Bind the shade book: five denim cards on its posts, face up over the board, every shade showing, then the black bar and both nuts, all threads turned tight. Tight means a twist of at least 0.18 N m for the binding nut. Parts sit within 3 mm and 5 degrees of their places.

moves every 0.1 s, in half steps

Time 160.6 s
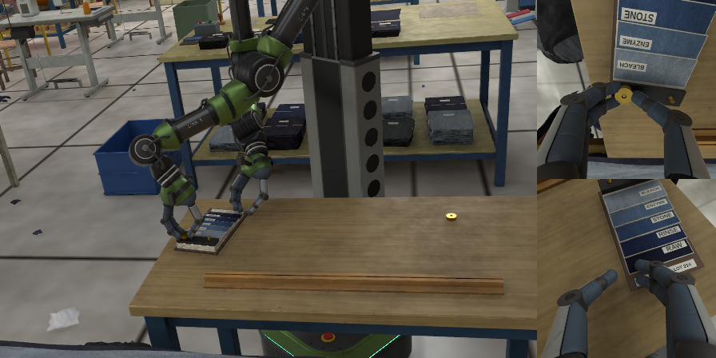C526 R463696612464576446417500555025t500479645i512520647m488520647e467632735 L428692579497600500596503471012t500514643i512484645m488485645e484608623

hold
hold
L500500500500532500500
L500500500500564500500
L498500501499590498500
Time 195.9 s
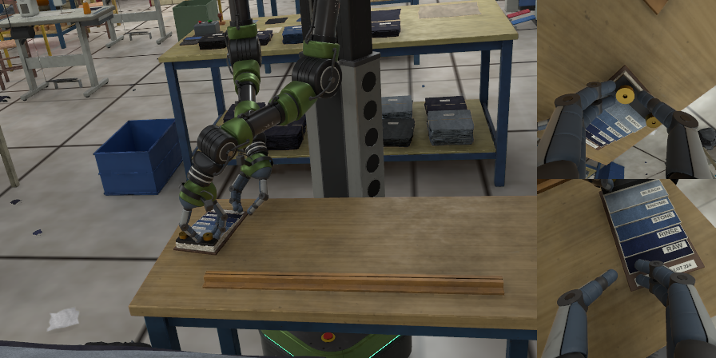C526 R463696612464576446417500555024t500479645i512520647m488520647e467621732 L442691574502600501408502461029t500524645i512477647m488478646e520618636

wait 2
Lt500498500i500503499m500502500
L499500503t500496500i500506499m500504500
L499500503499502498500t500496500i500505500
L499500503499512498500t500496500i500504500m500504500
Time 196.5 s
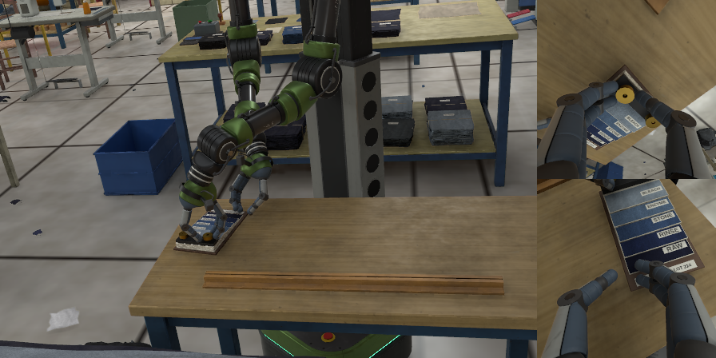C526 R463696612464576446417499555024t500479645i512520647m488520647e467621732 L442691574502600501408502461023t500521645i512481646m488480646e520618637

L501498502499548498500t500496500i500504500m500504500
L501498502500586500500t500496500i500499500m500504500
L499498503502620499500t500499500i500501500m500501500
Rm500504501 L499500503503638501500t500496498i500503499m500501499
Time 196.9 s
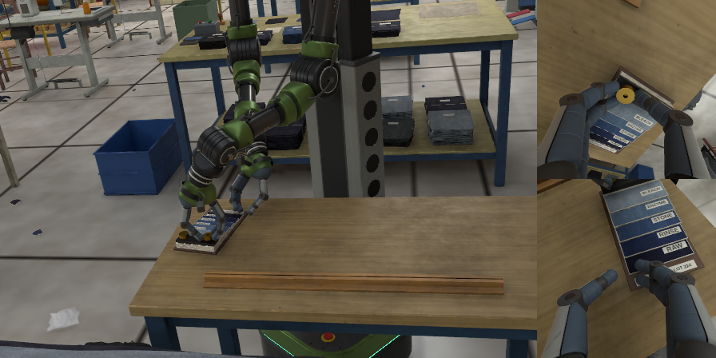C526 R463696612464576446417500555024t500479645i512520647m488520647e467621732 L442691574504600500400504495019t500518646i512482647m488484646e518617634

L499498503501646502500t500493497i500506498m500503498
L500498504502650504500t500492497i500507498m500505498
Rm500504502 L502496504501652502500t500492497m500506498
L502496504503652501500t500492497i500507498
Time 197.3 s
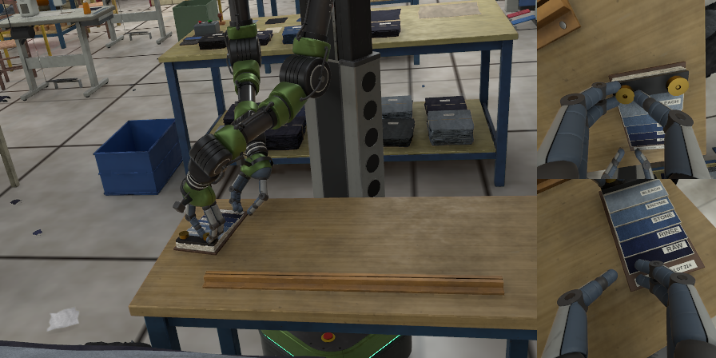C526 R463696612464576446417499555024t500479645i512520647m488520646e467621732 L442692574502600497426504567016t500517645i512484646m488484645e511612624

L501496502502652499500t500491497m500506498
L501496502502652499500
L503496501502652499500i500507498
L503496501502652499500
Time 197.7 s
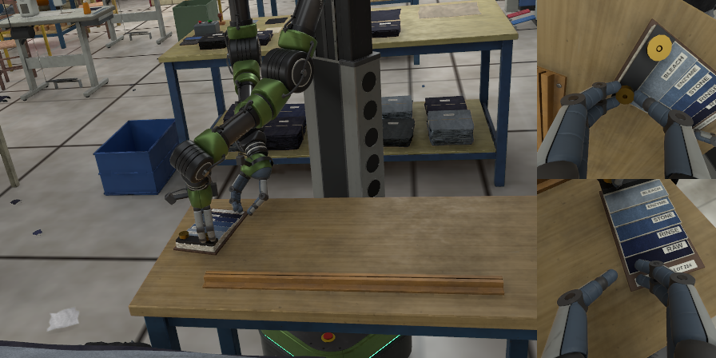C526 R463696612464576446417499555025t500479645i512520647m488520646e467621732 L442692574500600496488504599015t500517645i512484646m488485645e501604616

L503496501501652497500
Rm500504503 L503496501501652497500
L502496499500652496500
L502496499500652496500
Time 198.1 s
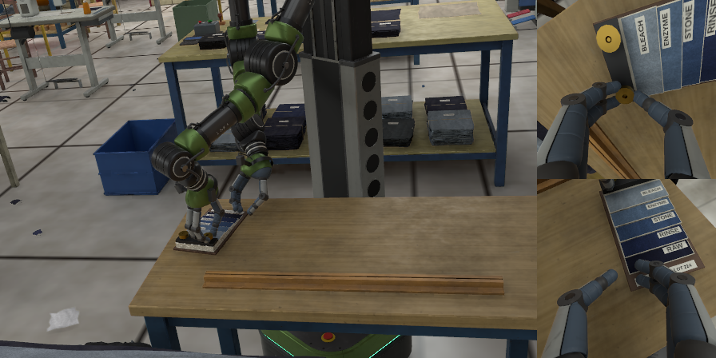C526 R463696612464576446417499555025t500479645i512520647m488520647e467621732 L443692574496600498571504570015t500517645i512484646m488485645e492598613

L502496499498652496500
Rm500504502 L502496499498652496500
L501496497496652497500
L501496497496652497500
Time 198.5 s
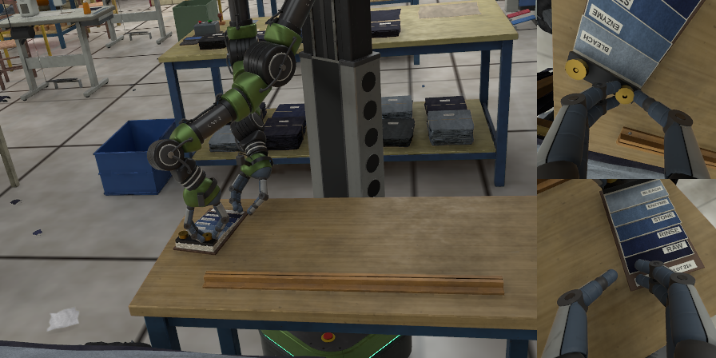C526 R463696612464576446417499555024t500479645i512520647m488520647e467621732 L443692574496600501600504507015t500517645i512484646m488484646e492602620

L499496498497652499500
L499496498497654499500
L499496498497654499500
L500496500496654500500
